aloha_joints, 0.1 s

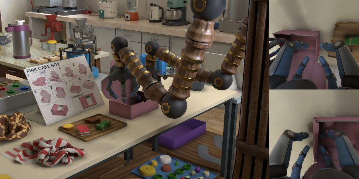R joints -8 18 -3 96 5 -108 -34, 664 -115 47, 6 8 -99, 68 73 10, 60, tips 0 -40 179, 42 0 179, 0 40 179, -39 0 179. L joints 1 13 -8 113 17 -114 -30, 623 115 126, 14 -25 -96, -68 67 -28, 60, tips 0 39 179, 40 0 179, 0 -40 178, -40 0 179. Torso joints 443. Base. Camera -674 1507 734, 63 -72 -29, -75 -66 0
[0.013, 0.226, -0.142, 1.964, 0.290, -1.989, -0.516, 0.31, 0.000, 0.039, 0.179, 0.040, 0.000, 0.179, 0.000, -0.040, 0.178, -0.040, 0.000, 0.179, -0.140, 0.307, -0.050, 1.669, 0.089, -1.893, -0.599, 0.31, 0.000, -0.040, 0.179, 0.042, 0.000, 0.179, 0.000, 0.040, 0.179, -0.039, 0.000, 0.179, 0.443, 0.000, 0.000, 0.000]

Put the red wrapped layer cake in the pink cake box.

[0.055, 0.250, -0.159, 1.925, 0.313, -2.007, -0.527, 0.31, 0.000, 0.040, 0.179, 0.040, 0.000, 0.179, 0.000, -0.040, 0.178, -0.039, 0.000, 0.179, -0.140, 0.307, -0.051, 1.668, 0.089, -1.892, -0.599, 0.31, 0.000, -0.039, 0.179, 0.040, 0.000, 0.179, 0.000, 0.040, 0.178, -0.039, 0.000, 0.179, 0.443, 0.000, 0.000, 0.000]
